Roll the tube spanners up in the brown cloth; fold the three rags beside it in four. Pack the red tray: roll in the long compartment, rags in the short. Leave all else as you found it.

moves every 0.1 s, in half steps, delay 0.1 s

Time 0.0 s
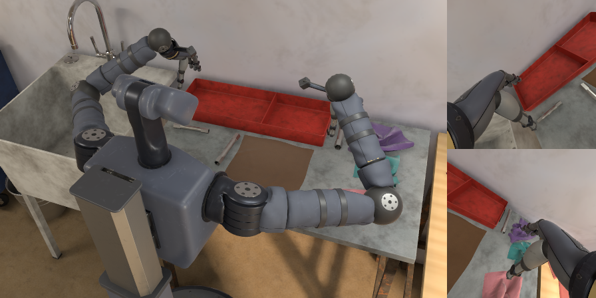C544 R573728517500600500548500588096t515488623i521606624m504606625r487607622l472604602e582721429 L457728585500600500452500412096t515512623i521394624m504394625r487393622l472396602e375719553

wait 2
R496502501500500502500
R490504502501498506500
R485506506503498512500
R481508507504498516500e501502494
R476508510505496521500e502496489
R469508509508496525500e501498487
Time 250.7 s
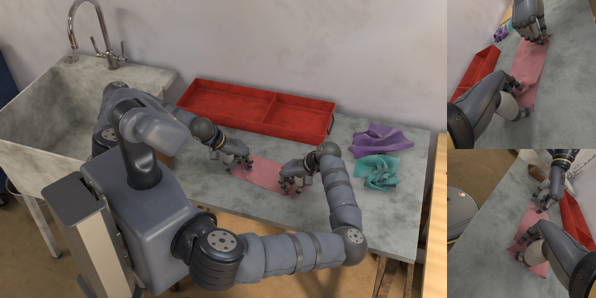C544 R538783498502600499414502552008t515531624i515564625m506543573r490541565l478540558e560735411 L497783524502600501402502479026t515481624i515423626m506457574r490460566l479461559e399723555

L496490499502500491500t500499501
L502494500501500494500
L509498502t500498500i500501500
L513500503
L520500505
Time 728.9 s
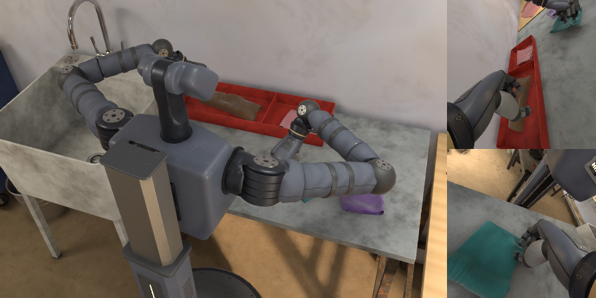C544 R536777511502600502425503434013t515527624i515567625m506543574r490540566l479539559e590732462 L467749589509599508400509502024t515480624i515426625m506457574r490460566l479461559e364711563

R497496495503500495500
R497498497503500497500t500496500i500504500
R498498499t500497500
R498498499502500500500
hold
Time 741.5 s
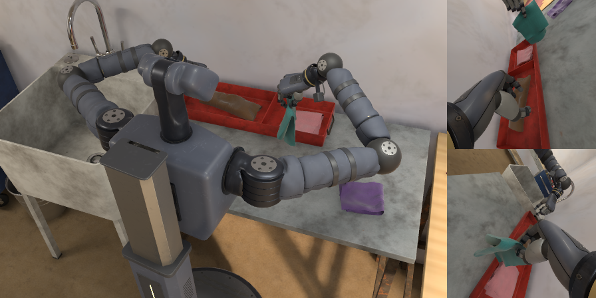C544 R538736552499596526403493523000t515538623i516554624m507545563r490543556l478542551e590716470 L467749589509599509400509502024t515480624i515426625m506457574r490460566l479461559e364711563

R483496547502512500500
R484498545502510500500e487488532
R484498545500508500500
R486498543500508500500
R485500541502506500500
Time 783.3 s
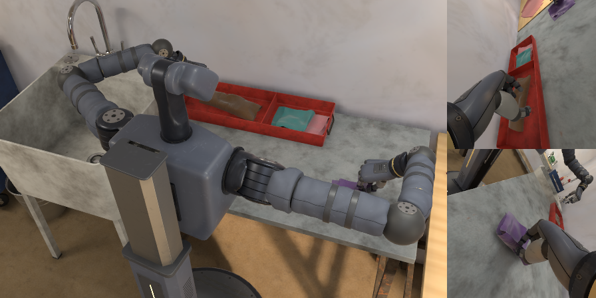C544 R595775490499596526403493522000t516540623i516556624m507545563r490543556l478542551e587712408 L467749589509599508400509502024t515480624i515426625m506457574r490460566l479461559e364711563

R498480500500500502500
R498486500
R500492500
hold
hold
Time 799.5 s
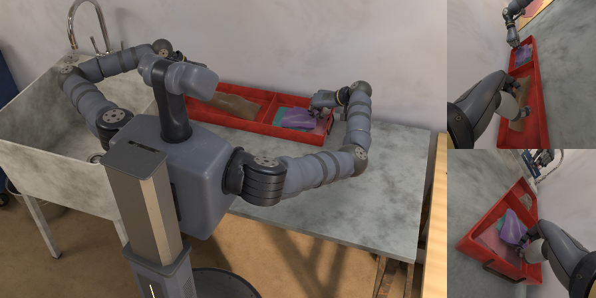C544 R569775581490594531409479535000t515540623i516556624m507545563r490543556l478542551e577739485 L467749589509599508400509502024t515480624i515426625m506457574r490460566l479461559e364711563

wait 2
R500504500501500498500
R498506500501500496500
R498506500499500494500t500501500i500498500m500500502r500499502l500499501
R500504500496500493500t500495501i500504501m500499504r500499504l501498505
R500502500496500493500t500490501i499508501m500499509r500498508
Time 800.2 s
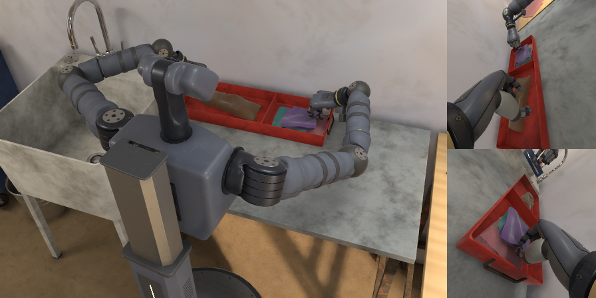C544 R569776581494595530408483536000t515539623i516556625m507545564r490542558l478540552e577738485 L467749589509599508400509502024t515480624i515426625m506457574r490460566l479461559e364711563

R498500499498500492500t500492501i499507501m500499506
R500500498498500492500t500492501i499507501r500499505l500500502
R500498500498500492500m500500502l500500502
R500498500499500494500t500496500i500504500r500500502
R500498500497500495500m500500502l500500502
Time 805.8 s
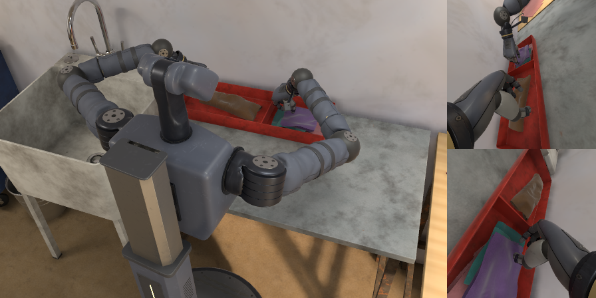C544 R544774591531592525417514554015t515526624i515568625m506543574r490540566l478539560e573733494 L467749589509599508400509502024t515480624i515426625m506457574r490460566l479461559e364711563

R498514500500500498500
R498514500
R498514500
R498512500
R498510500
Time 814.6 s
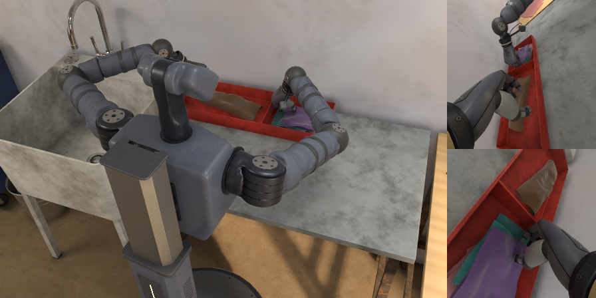C544 R545780596542589518419528552015t515526624i515568625m506544574r490541566l479539559e566732502 L467749589509599508400509502024t515480624i515426625m506457574r490460566l479461559e364711563

hold
hold
R502502501
R505500503
R507500502
R507502502i500501501
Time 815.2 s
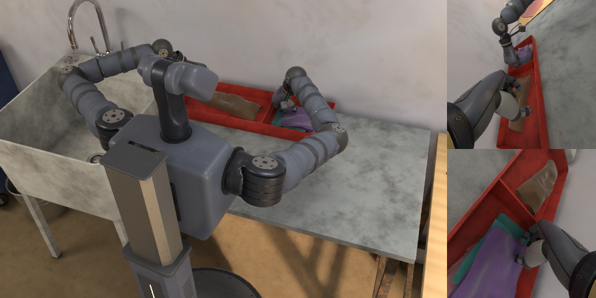C544 R546780596542589518419528551015t515526624i515568625m506544574r490541566l479539559e566732502 L467749589509599508400509502024t515480624i515426625m506457574r490460566l479461559e364711563

R505502503
hold
Ri500501500
hold
hold
Ri500501500
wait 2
R500496500497502497500
R500492500497502495500i500502500
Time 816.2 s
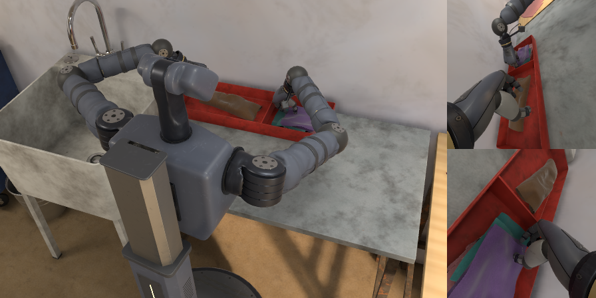C544 R547780597542589518419528551015t515526624i515568625m506544574r490541566l479539559e566731502 L467749589509599508400509502024t515480624i515426625m506457574r490460566l479461559e364711563

R498490500497500495500
R496490499497500495500i500500499
R495490497i500499500
R497494495500500498500
R496496493500500498500
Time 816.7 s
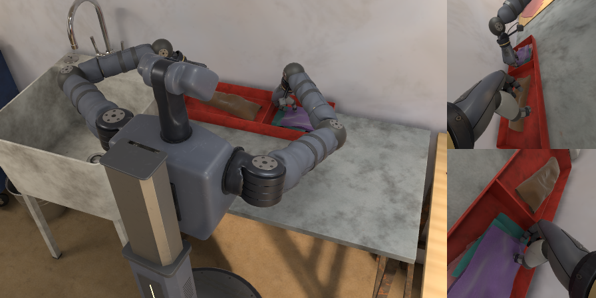C544 R546777596546588515421533551016t515526624i515569625m506544574r490541566l479539559e565730503 L467749589509599508400509502024t515480624i515426625m506457574r490460566l479461559e364711563

R493496489498500499500
R491496488498500499500
R490498486500500498500
R489500482500500498500
R491500480e512496491
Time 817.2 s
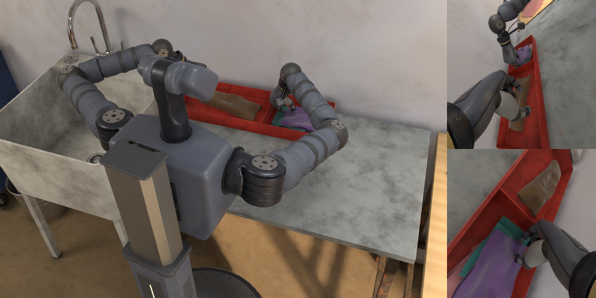C544 R544777593547587514421535551016t515526624i515569625m506544574r490541566l479539559e566730502 L467749589509599508400509502024t515480624i515426625m506457574r490460566l479461559e364711563

R491498482498500499500
R492498483
R490500486500500498500
R492500485500500498500
R495502487498500499500
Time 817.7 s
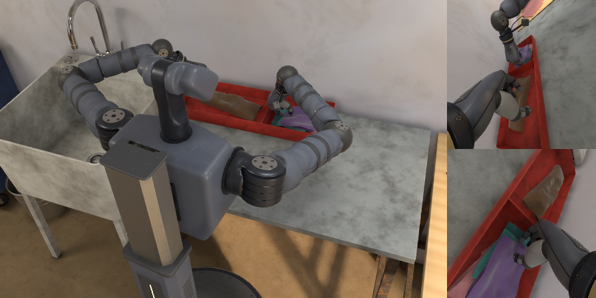C544 R541776588549586513422537550016t515526624i515569625m506544574r490541566l479539559e569729500 L467749589509599508400509502024t515480624i515426625m506457574r490460566l479461559e364711563

R495504489498500499500
R496504491
R498504492500500498500
R499504496
hold
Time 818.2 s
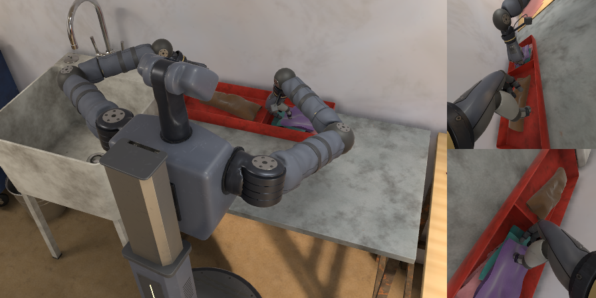C544 R541778586550586512422539550016t515526624i515569625m506544574r490541566l479539559e570730499 L467749589509599508400509502024t515480624i515426625m506457574r490460566l479461559e364711563

R500500500
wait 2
R501500498
R501502498
R501504498
R501504496
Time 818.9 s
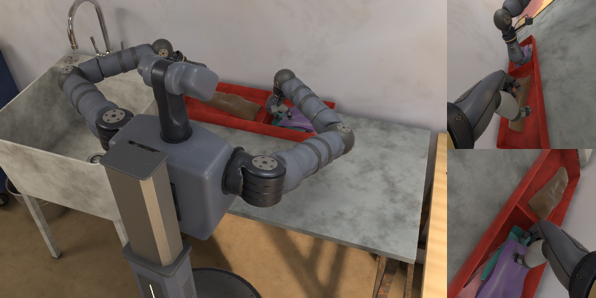C544 R541778585550586512422539550016t515526624i515569625m506544574r490541566l479539559e570730499 L467749589509599508400509502024t515480624i515426625m506457574r490460566l479461559e364711563

R503502495500500498500
R503500497
R505500497
R505500497
R503500497
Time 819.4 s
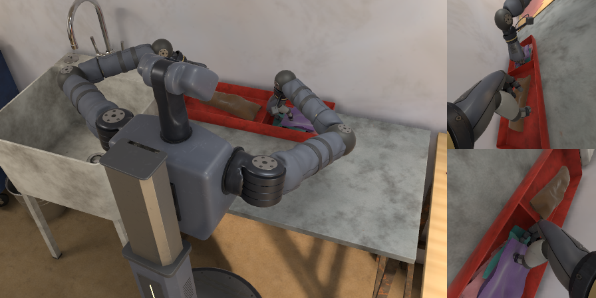C544 R542779584551585512423539550016t515526624i515569625m506544574r490541566l479539559e571730498 L467749589509599508400509502024t515480624i515426625m506457574r490460566l479461559e364711563

R503500497
hold
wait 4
R502498500
R504498499
R504496499
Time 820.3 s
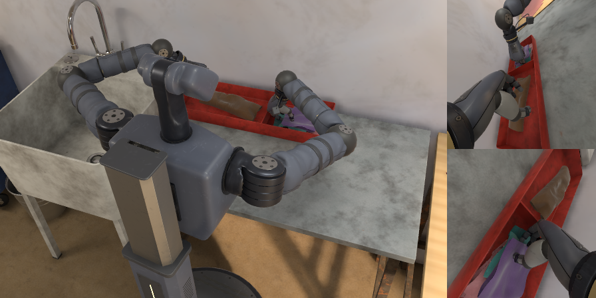C544 R543778584551585512423539550016t515526624i515569625m506544574r490541566l479539559e571730497 L467749589509599508400509502024t515480624i515426625m506457574r490460566l479461559e364711563

R504496499499500502500
R504496499
R506496499
R504496499502500501500
R504496499
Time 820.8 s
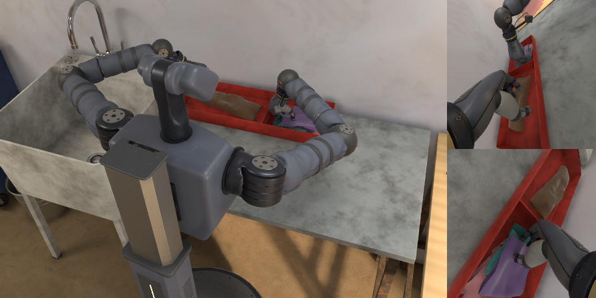C544 R544777584550586512422539550016t515526624i515569625m506544574r490541566l479539559e572730497 L467749589509599508400509502024t515480624i515426625m506457574r490460566l479461559e364711563

R504496499502500501500
R502496500
R502498500500500502500
hold
hold
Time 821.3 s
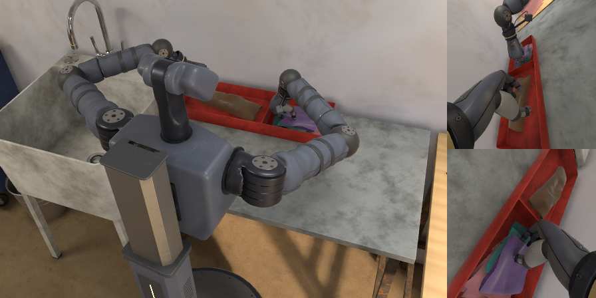C544 R544777584549586513422537550016t515526624i515569625m506544574r490541566l479539559e573730496 L467749589509599508400509502024t515480624i515426625m506457574r490460566l479461559e364711563

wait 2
R498500499t500502500i500497500
R496500501t501506499i501493499m500500497r500500498l500500498
R496502501t500501500i500498500m500499500r500499500l501500500
R496502501t500505499i500495499m500500499r500500499l500500499
R496502501502500501500t499498500i499500500m500500502r500500501l500500501
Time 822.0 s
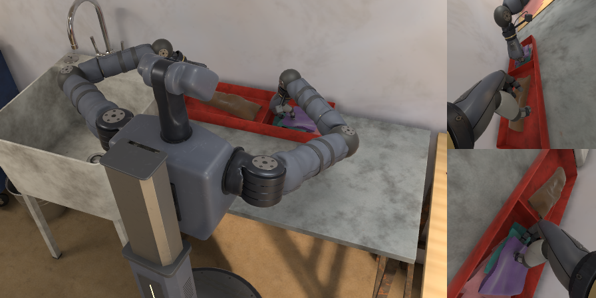C544 R544777584549586513422537550010t515529624i516565625m506543573r490540565l479539559e572730496 L467749589509599508400509502024t515480624i515426625m506457574r490460566l479461559e364711563

Rt500503500i500496499m500501500
R499500502500500502500t501506499i501493498m500500497r500500497l501501498
R497500503500500502500
R496502501t500505499m500500497
R498502500500500502500i500497500m500500497r500500497l500500498
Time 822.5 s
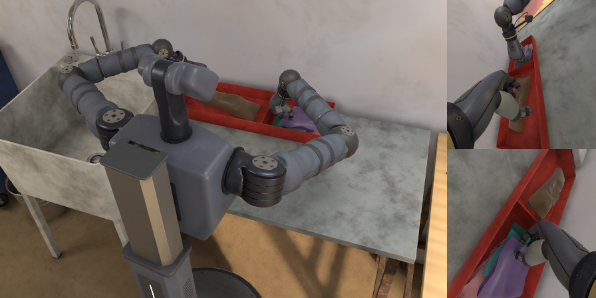C544 R543777584547587514421535551000t516535623i516557623m506543570r490540563l479540557e572731496 L467749589509599508400509502024t515480624i515426625m506457574r490460566l479461559e364711563

Rt500502500m500500497l500500498
Rt500502500m500500497r500500497l500500498
Rt500503499i500497499m500500497r500500497l500501498
Rt500504499m500500497l500501498
Rm500500497r499501498l500501498
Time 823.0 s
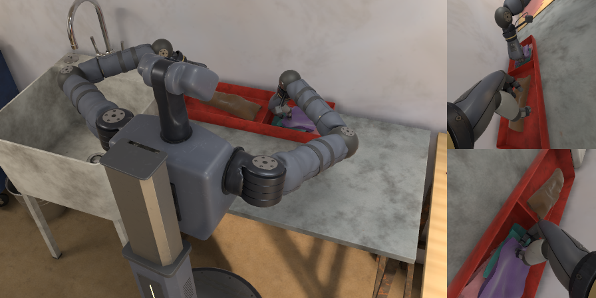C544 R543777584547587514421534551000t516537623i516555623m506544566r491540559l479541554e572731496 L467749589509599508400509502024t515480624i515426625m506457574r490460566l479461559e364711563

Rm500501498l500501498
Ri500498500m500501498r500501499
Rm500501499r500501499
Rl500500499
Rr500501499
Rt500502500r500501500
R501498498500500498500t500500501i500501500m500500502r500499502l500499501
R503496497499500496500t499495501i499506501m500499507r500499506l501498506
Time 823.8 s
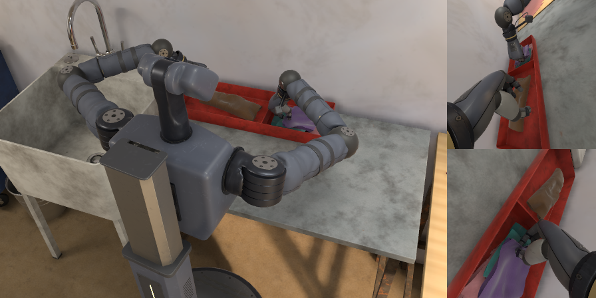C544 R543777584547587514421534551000t516538623i516555624m507545563r490542556l478542551e572731496 L467749589509599508400509502024t515480624i515426625m506457574r490460566l479461559e364711563

R503496497499500496500t500493501i499508501m500499510r500499508
R503496497499500496500t500492501i499508501r500499507
R504498499m500500505l500500502
R504498499500500498500l500500502
Ri500501500
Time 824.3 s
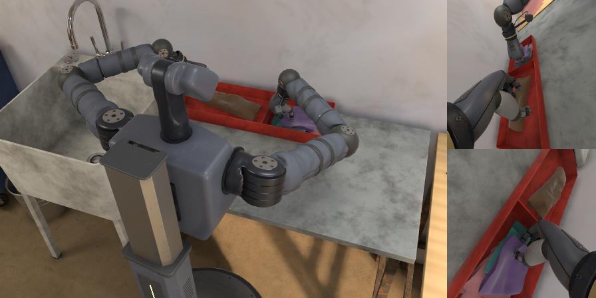C544 R544777584549586513422537550009t515530624i515564625m507544573r490540565l479540557e572730496 L467749589509599508400509502024t515480624i515426625m506457574r490460566l479461559e364711563

Rl500500502
hold
R500500502498500499500
R501500504
R501500504
R501500506500500498500
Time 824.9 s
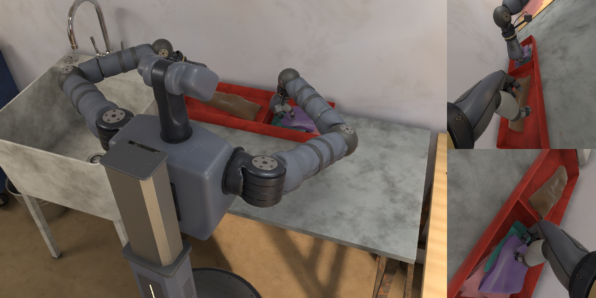C544 R544777584550586512422539550011t515529624i515565625m507544574r490540566l478540560e572730497 L467749589509599508400509502024t515480624i515426625m506457574r490460566l479461559e364711563

R501500506
R503500505500500498500
R504500507500500498500
R502500508500500498500
hold
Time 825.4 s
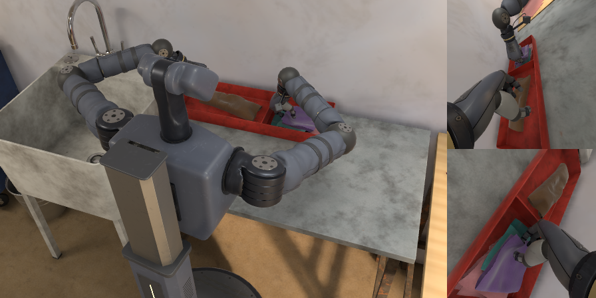C544 R545777586552585512423540550011t515529624i515565625m507544574r490540566l478540560e570729499 L467749589509599508400509502024t515480624i515426625m506457574r490460566l479461559e364711563

R500500502
hold
hold
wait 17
R502500500498500499500
R503498497
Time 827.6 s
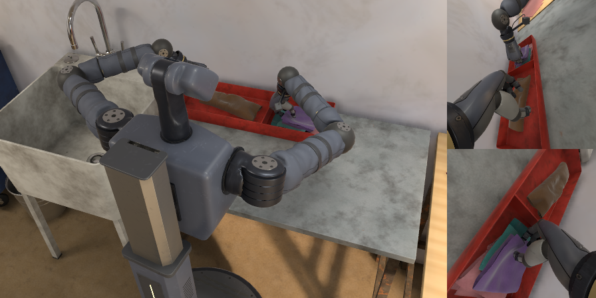C544 R545777586552584511423541549011t515529624i515565625m507544574r490540566l478540560e570729499 L467749589509599508400509502024t515480624i515426625m506457574r490460566l479461559e364711563

R503496497
hold
R502496500
R502496500t500502500i500498500
R500496500500500502500t500504499i500497499
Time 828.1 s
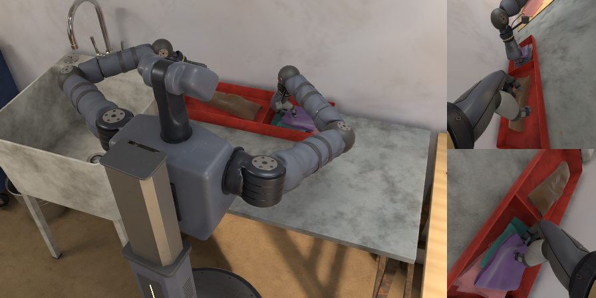C544 R546776586553584511423541549011t515529624i515565625m507544574r490540566l478540560e570728499 L467749589509599508400509502024t515480624i515426625m506457574r490460566l479461559e364711563

R498498500t500504500i500498500
R498500500500500502500t500502500
R496502501t500505499i500496499m500500498r500500498l501500498
R497502503500500502500t499504500i500497500m499500500r500500501l501499500
Rr500500501
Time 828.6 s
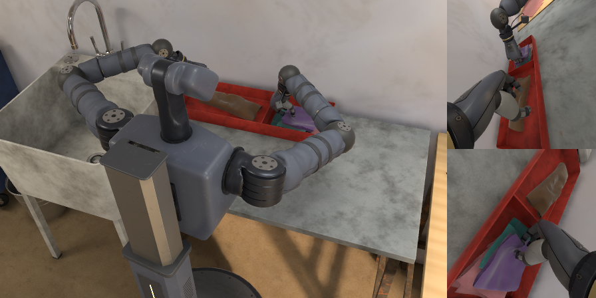C544 R545776586551585511423540549003t515534624i516561624m507544573r490540565l479540559e570729499 L467749589509599508400509502024t515480624i515426625m506457574r490460566l479461559e364711563

Rt500502501i500499501
Rt500504500i500497500m500500501
Rt500504500i500496500
Rt500505500i500496500
Rt500504500i500496500
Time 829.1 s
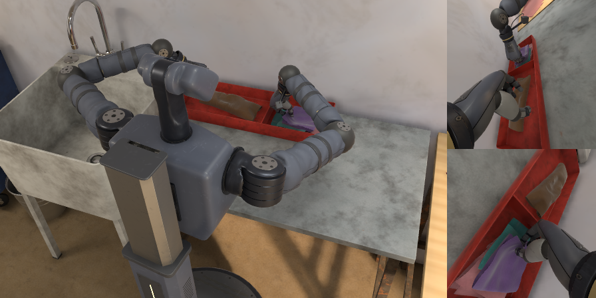C544 R545776587551585511423540549000t515539625i516557626m506543574r490540566l479539559e570729499 L467749589509599508400509502024t515480624i515426625m506457574r490460566l479461559e364711563

Rt500506500i501495500
Rt500507500i501494500
Ri501493499
Ri501491498
Rt500511497m500500499r500500499
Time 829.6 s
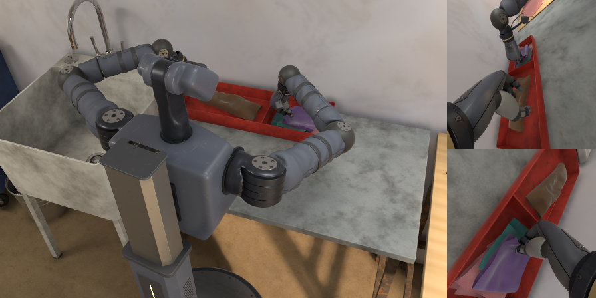C544 R545776587551585511423540549000t515540626i516556627m506544574r490540566l479539559e570729499 L467749589509599508400509502024t515480624i515426625m506457574r490460566l479461559e364711563

Rt501516495i502488496m500500497r500500497l500501498
Rt501517495i502487496l501500497
Rm500500497r500500497l501500497
Rm500500497r500500497l501500497
Rm500500497r500500497
Rm500500497r500500497l500500498
